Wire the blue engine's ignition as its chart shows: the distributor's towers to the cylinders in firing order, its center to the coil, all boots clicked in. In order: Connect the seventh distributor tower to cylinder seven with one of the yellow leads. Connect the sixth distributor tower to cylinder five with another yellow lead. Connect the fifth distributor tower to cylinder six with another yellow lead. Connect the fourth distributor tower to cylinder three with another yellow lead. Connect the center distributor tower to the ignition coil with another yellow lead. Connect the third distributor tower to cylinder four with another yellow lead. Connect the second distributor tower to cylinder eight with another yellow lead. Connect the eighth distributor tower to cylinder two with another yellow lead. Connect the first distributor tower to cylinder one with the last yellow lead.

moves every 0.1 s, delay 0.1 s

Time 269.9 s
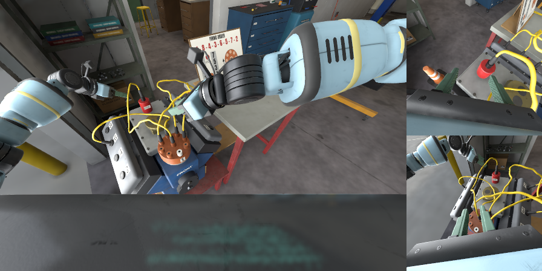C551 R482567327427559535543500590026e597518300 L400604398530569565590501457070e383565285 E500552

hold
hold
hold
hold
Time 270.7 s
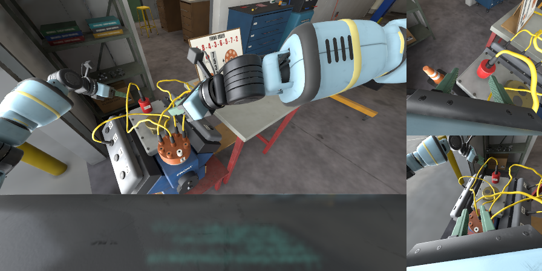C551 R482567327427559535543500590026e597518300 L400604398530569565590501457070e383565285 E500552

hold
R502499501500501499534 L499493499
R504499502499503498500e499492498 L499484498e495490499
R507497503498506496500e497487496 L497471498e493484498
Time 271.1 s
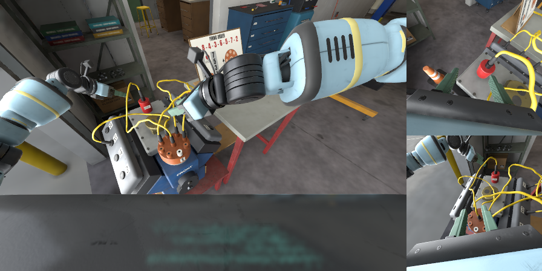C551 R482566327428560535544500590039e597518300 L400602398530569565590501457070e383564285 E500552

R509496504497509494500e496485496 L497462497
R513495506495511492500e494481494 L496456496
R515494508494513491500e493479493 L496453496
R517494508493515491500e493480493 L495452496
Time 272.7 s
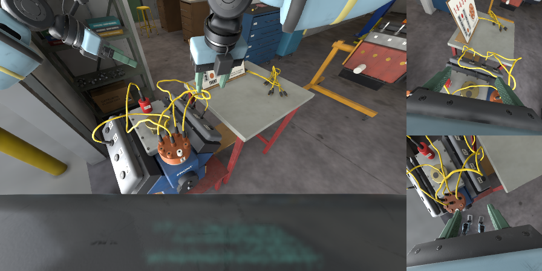C551 R509556338491596526596501529060e585498294 L441554377556567548565501424100e380547286 E500552

R515492505488515497500 L558491477501517498500
R514492504488515498500 L557492477500516499500
R514493504489514499500 L556491477500516499500
R513494504490512499500e497501501 L555491478501515498500
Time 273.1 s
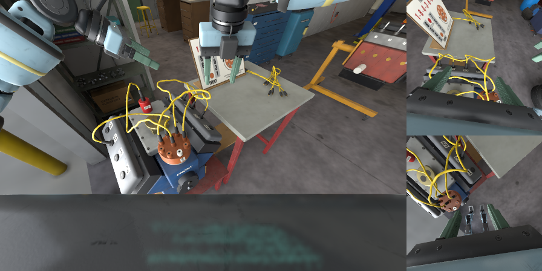C551 R515552339499600510600500507060e583499295 L466551367567566533544500410100e387548292 E500552

R510495503492510499500e496500501 L550492479500514499500e521497515
R506496501495507500500e497500501 L537494484500511499500e517496512
R504497501497505500500 L524494489500507499500
L511500495
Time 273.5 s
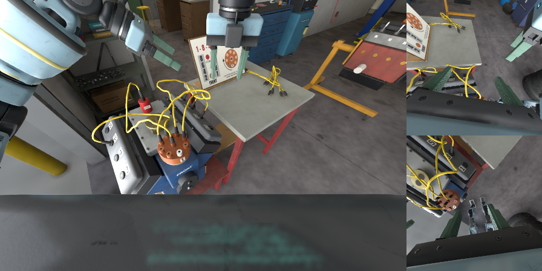C551 R519550340500600499600500494060e581499295 L485547359574564521527500404100e395546298 E500552

L503499499500501500500
R499499500500500500500
hold
R500500500
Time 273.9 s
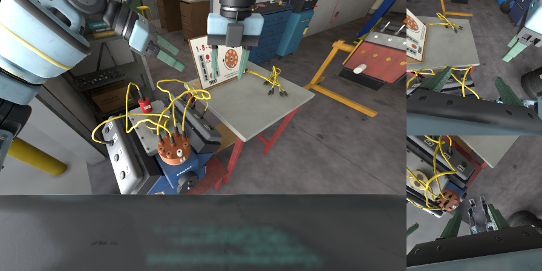C551 R519550340500600498600500492060e581499295 L486547358574565519525500403100e397546299 E500552

B501499500
B501497501
B502495502
B503492503
B505490504
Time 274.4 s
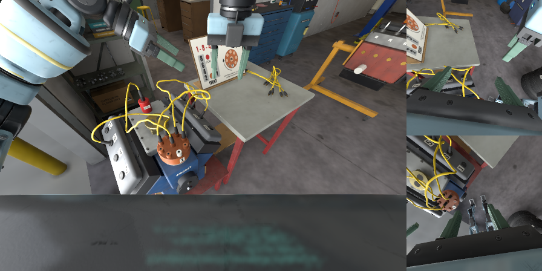C551 R519550340500600498600500492060e581499295 L486547358574564519525500403100e397546299 E500552

B506488504
B507487505
B507485506
B508482506
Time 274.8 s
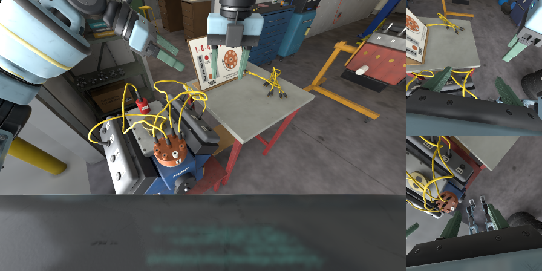C551 R519550340500600498600500492060e581499295 L486547358574564519526500403100e397546299 E500552

B509480507
B510478508
B511477508
B512475509
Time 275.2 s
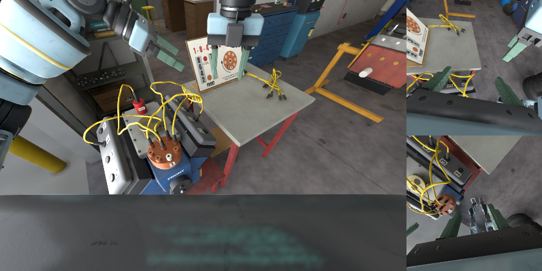C551 R519550340500600498600500492060e581499295 L486547358574564520526500403100e397546299 E500552

B513473510
B514472510
B515470511
B515469511
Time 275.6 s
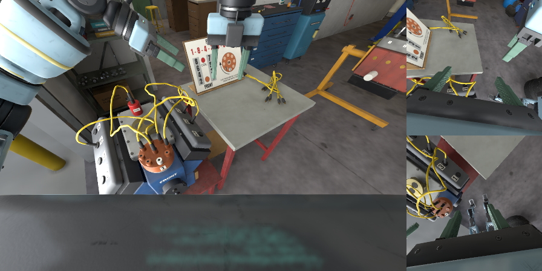C551 R519550340500600498600500492060e581499296 L486547358574564519526500403100e397546299 E500552

B515467512
B516466512
B517465513
B518464513
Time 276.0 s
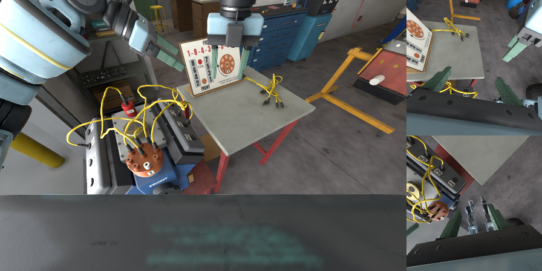C551 R519550340500600498600500492060e581499296 L486547358574564519526500403100e397546299 E500552

B518463513
B518463514
B518461514
B519461514
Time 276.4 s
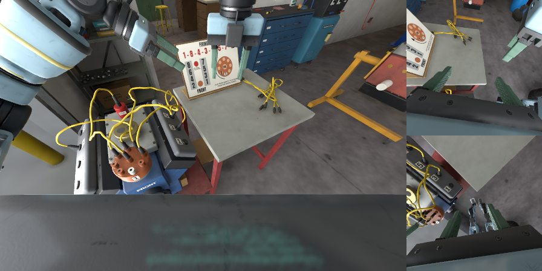C551 R519550340500600498600500492060e581499295 L486547358574564519526500403100e397546299 E500552

B519460514
B520460515
B520460515
B519460515
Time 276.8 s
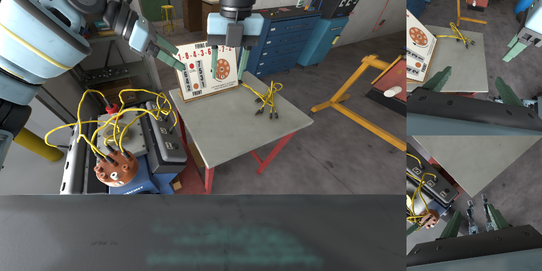C551 R519550340500600498600500492060e581499295 L486547358574564519526500403100e397546299 E500552

B519459515
L500500499 B520459515
B520460514
B519460514
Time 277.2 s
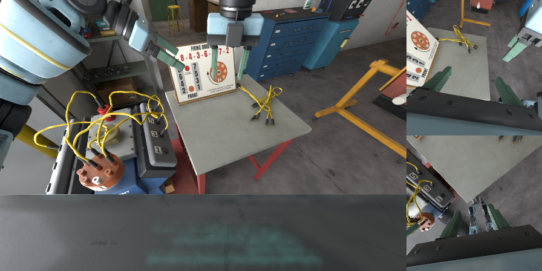C551 R519550340500600498600500492060e581499296 L486547358574564520525500403100e397546299 E500552

B519460514
B519461515
B519462514
B518462513
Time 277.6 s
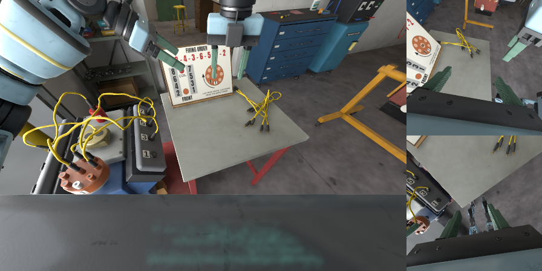C551 R519550340500600498600500492060e581499296 L486547358574564520526500403100e397546299 E500552

B518462513
B517464513
B517465513
B516466513
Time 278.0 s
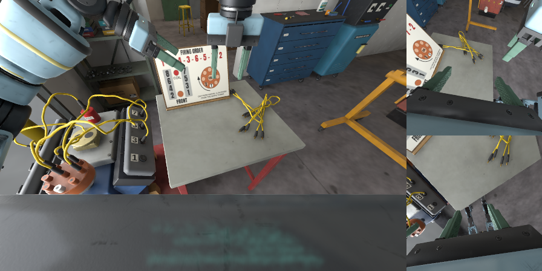C551 R519550340500600498600500492060e581499295 L486547358574565519526500403100e397546299 E500552

B515468512
B515469511
B514471510
B513472510
